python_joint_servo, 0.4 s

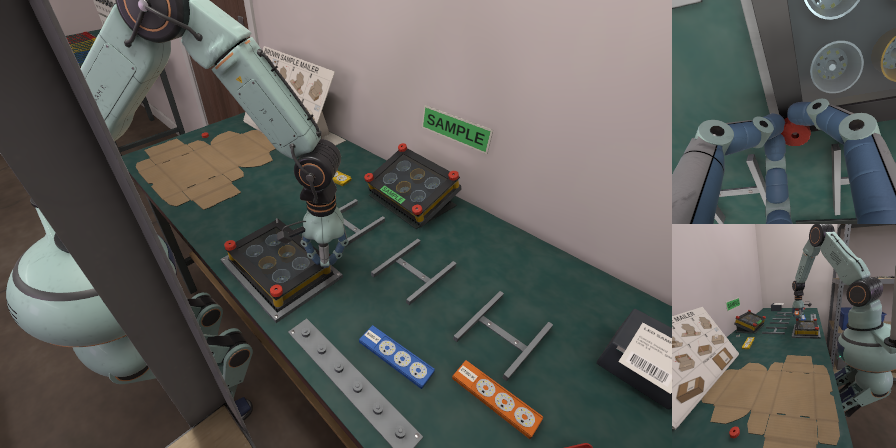R joints 47 31 108 12 34 -107, 296 -356 67, 0 -1 -100, 64 76 -1, 8, tips 0 -8 144, 17 2 145, -10 -4 140. Torso joints 227. Base. Camera -68 -844 694, 48 59 -65, 75 -66 -4
arm.servo_j([0.825, 0.542, 1.887, 0.207, 0.600, -1.859])
arm.gripper.move(0.008)
arm.move_thumb(0.000, -0.008, 0.144)
arm.move_index(0.017, 0.002, 0.145)
arm.move_middle(-0.010, -0.004, 0.140)
torso.move(0.227)
base.move(0.000, 0.000, 0.000)

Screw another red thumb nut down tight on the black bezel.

arm.servo_j([0.816, 0.535, 1.893, 0.210, 0.590, -1.491])
arm.gripper.move(0.013)
arm.move_thumb(0.000, 0.011, 0.131)
arm.move_index(-0.015, -0.009, 0.123)
arm.move_middle(0.013, -0.008, 0.126)
